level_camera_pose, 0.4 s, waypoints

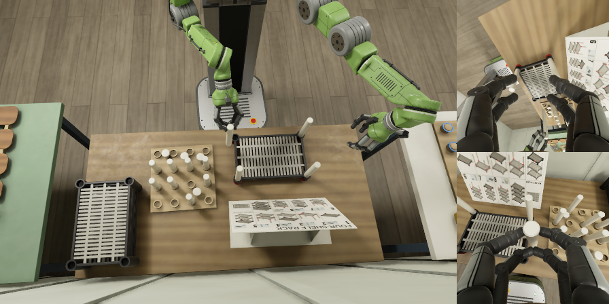R 22 1007 462, 13 75 -64, -98 -1 -21, 18, tips 19 -18 145, 18 15 144, -18 5 142, -18 -5 142. L 468 939 392, -26 96 8, -31 0 -95, 52, tips 18 34 147, 18 -34 146, -18 -34 146, -18 34 146. Base. Camera 1266, 2 94 33, 100 -2 0
R505752365513575436402499479018t500500500i500500500m500500500r500500500 L617735348474596508469500405052t500500500i500500500m500500500r500500500 B500500500

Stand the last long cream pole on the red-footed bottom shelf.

R512765379520575437405500470003t500530484i500461475m500467476r500533477
